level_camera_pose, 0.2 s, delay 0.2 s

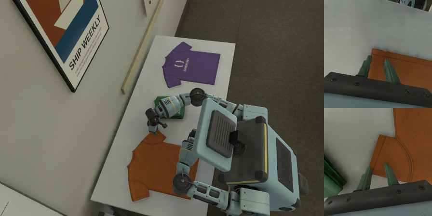R -207 1607 876, -1 100 0, -25 0 -97, 34. L 61 1612 721, 0 100 1, -27 1 -96, 34. Base. Camera 1638, -9 83 55, 99 10 0
R448902469499600500475500403034 L515903430500600501473501404034 B500500500

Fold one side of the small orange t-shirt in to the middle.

R448903469499600500475500403034 L515904430
